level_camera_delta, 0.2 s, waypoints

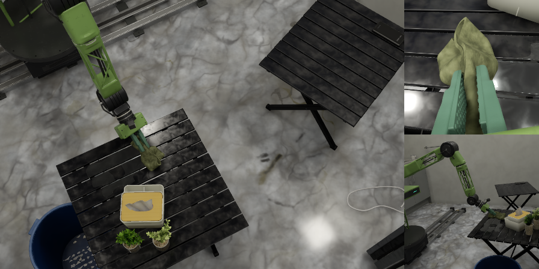R -237 1718 737, 47 58 -66, -74 -14 -66, 14. Camera 2257, -1 91 42, 100 1 0

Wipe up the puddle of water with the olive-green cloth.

R484516491500502501494
